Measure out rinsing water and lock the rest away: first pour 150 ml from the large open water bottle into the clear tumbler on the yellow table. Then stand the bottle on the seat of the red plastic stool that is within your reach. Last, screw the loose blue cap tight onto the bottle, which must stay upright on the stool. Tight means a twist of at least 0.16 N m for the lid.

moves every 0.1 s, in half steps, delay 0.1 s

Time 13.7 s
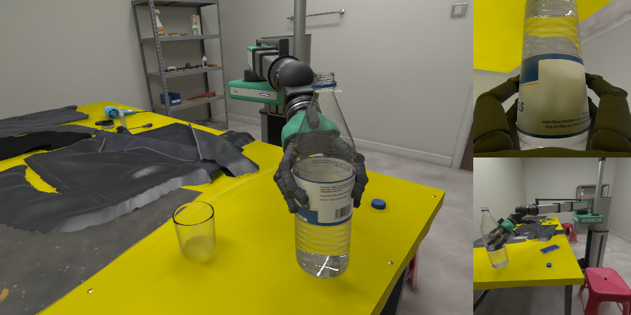C524 R531557338505559419600493501077t519455646i518547646m482538646r482465646e527521413

R491498513502516468500
R491500513505520467500
R492502512505520467500
R492502512507520468500
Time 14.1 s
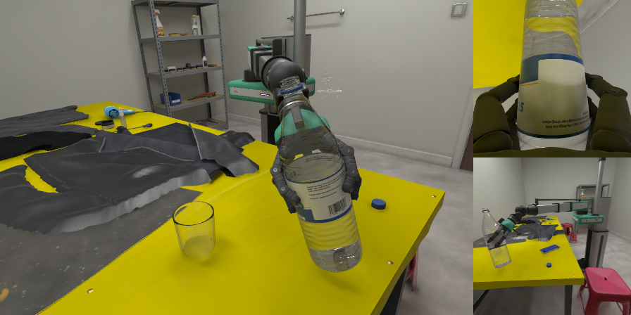C524 R530557340509559420595470489077t519455646i518547646m482538646r482465646e524521415

R492504512509522470500
R495508511509522470500
R495510511510522471500
R495512511510522471500
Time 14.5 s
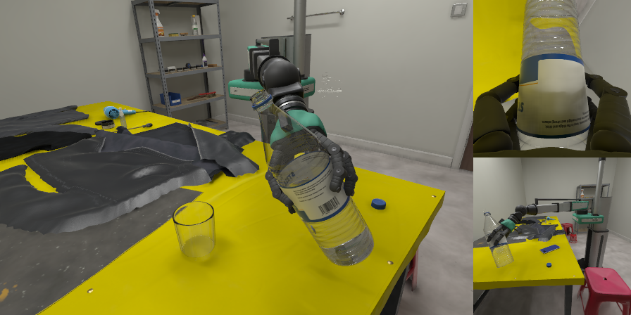C524 R528559342510561422582450472077t519455646i518547646m482538646r482465646e522521416

R495512511512522472500
R494514508513522470500
R494516508515522471500
R494518508515522471500
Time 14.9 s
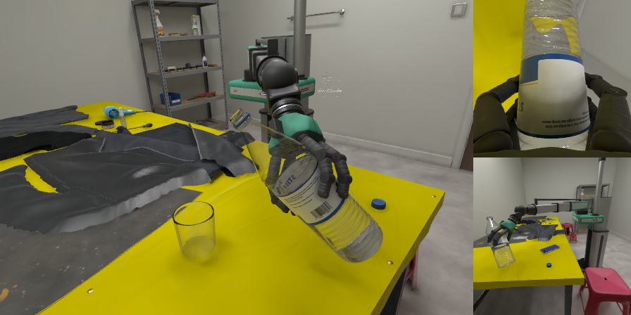C524 R527562344510566426564438454077t519455646i518547646m482538646r482465646e521521415

R493518510517520471500
R493518510517520471500
R494516508519520472500
R494516508520518470500
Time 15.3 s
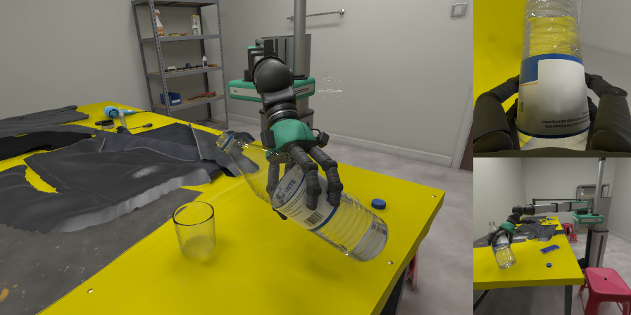C524 R526566346512573433542435437077t519455646i518547646m482538646r482465646e518521412

R493516507520518470500
R493516510522516471500
R494514508522514471500
R493510507522514471500
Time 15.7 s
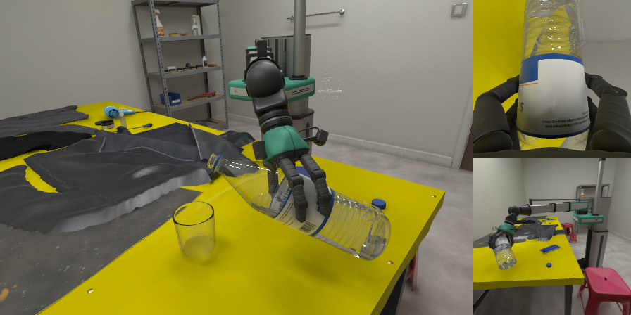C524 R524570347519580443519440422077t519455646i518547646m482538646r482465646e514521408

R493508507524514472500
R493506507524512472500
R494502506521510473500
R494498506518508476500
